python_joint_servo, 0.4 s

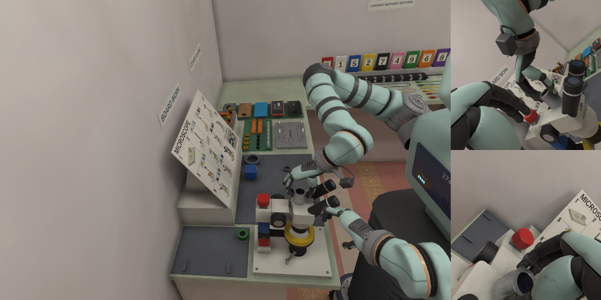R joints 121 42 -82 111 119 -120 154, 461 -15 1091, 4 -1 -100, 94 -34 4, 31, tips 12 18 105, 18 61 105, 3 61 105. L joints 51 78 -16 128 122 -55 8, 419 135 1124, 20 -43 -88, -36 81 -47, 54, tips 12 -6 105, 17 -73 105, 3 -73 105. Torso joints 222. Base. Camera 623 505 1681, 3 -79 -62, -99 5 -12
right.servo_j([2.110, 0.725, -1.425, 1.936, 2.085, -2.087, 2.691])
right.gripper.move(0.031)
right.move_thumb(0.012, 0.018, 0.105)
right.move_index(0.018, 0.061, 0.105)
right.move_middle(0.003, 0.061, 0.105)
left.servo_j([0.893, 1.368, -0.282, 2.241, 2.121, -0.955, 0.144])
left.gripper.move(0.054)
left.move_thumb(0.012, -0.006, 0.105)
left.move_index(0.017, -0.073, 0.105)
left.move_middle(0.003, -0.073, 0.105)
torso.move(0.222)
base.move(0.000, 0.000, 0.000)

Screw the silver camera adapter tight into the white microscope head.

right.servo_j([1.682, 0.846, -0.976, 2.062, 1.770, -1.814, 1.651])
right.gripper.move(0.039)
right.move_thumb(0.013, 0.013, 0.105)
right.move_index(0.018, 0.065, 0.105)
right.move_middle(0.003, 0.065, 0.105)
left.servo_j([0.891, 1.370, -0.278, 2.241, 2.125, -0.956, 0.143])
left.move_thumb(0.013, -0.006, 0.105)
left.move_middle(0.003, -0.072, 0.105)
